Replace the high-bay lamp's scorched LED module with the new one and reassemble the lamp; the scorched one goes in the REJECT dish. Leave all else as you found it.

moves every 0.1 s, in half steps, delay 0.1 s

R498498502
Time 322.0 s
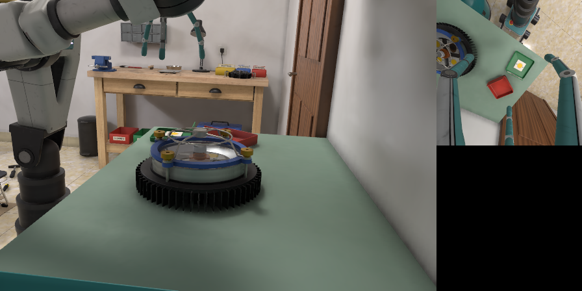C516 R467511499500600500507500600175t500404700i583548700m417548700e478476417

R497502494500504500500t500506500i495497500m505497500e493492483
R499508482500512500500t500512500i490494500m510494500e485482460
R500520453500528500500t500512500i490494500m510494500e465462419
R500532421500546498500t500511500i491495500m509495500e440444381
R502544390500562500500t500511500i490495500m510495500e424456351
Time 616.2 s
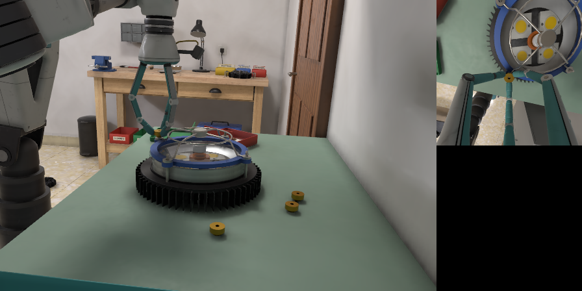C516 R469549439500600500457500409019t500484699i514507699m487508699e431500359

R496498503500614500500m513492495
R496498503498638500500i485494495e490486492
R498498502498646500500
R498498502500648500500
R498498502500648500500m512491495
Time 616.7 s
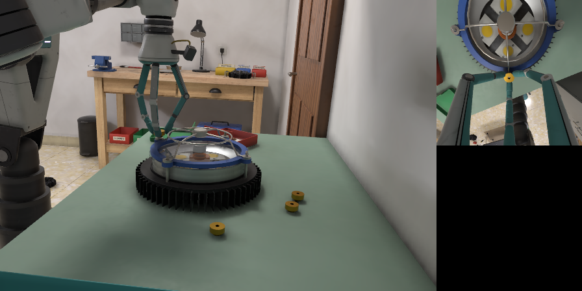C516 R469550439500600500401500485019t500484699i514507699m487508699e431497359

R498498502500648500500i484494495e488484492
R498498502500648500500i485494495
R498498502500650500500
R498498502500650500500
R498498502500650502500e491486496
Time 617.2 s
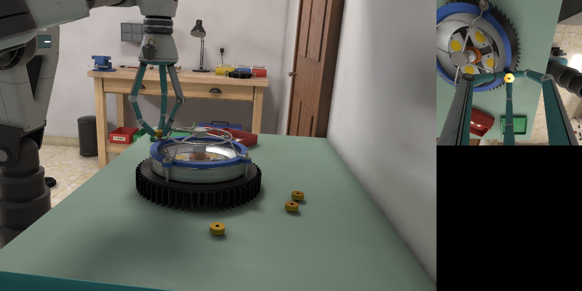C516 R469550439500600500431500572019t500484699i514508699m486508699e430494359

R498498502500648502500
R498498502500648500500
R498498502500648500500e489482496
R498498502500650500500
R498498502500650500500
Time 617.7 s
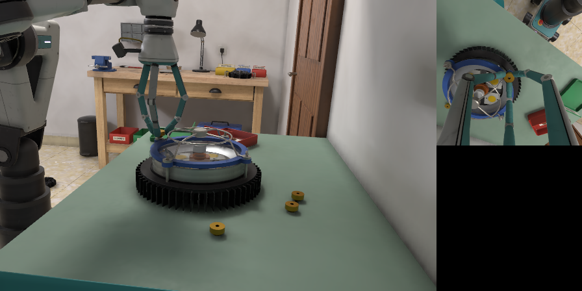C516 R469550439500600500540500592019t500484699i514508699m486508699e428490358

R498498502500650500500
R498498502500648500500e491486497
R498498502500648500500
R496498501500648500500
R496498501500648500500e489484496
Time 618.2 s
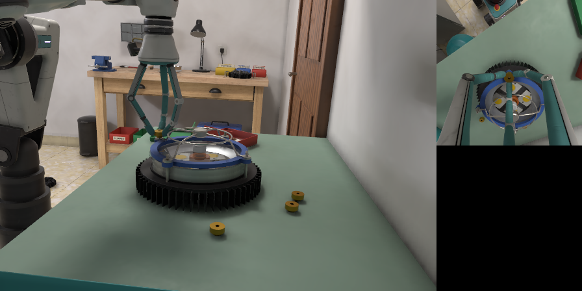C516 R469550439500600500598500520019t500484699i514508699m486508699e428487358

R498498500500648502500
R498498502500650500500i483493494m514490494
R498498502500650500500t500512496i481492493m515488493
R496498503500650500500t500510497i483494494m513490494e489482498
R496498503500622500500t500509497i485494495m512491495
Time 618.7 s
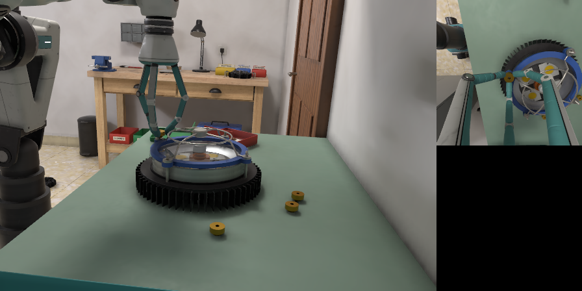C516 R469550439500600500565500424019t500484699i514508699m486508699e427483359

R496498501500578500500m513491495
Rt500510497i484493494m514490494
Rt500512496i481492493m516489493
Rt500514495i479491492m518488492
Ri478491492m519487492
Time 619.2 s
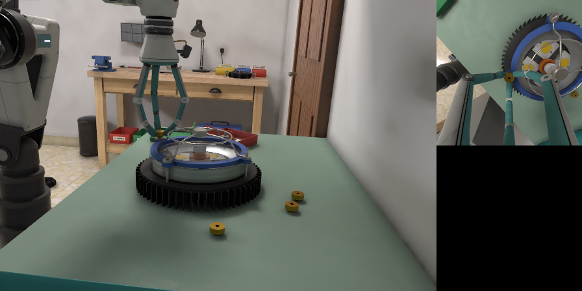C516 R469550439500600500535500406018t500485698i514508699m487508699e426482359

Rt500511497i484493494m514490494
Rt500503499i494498498m505497498
Rt500499500i501500500m499500500
Rt500499500i501501500m499501500
Rt500498500i501501500m498501500
Ri501501500
R498496502500496500500
R498492502500480500500
R499486504500458500500
R499482504500422500500
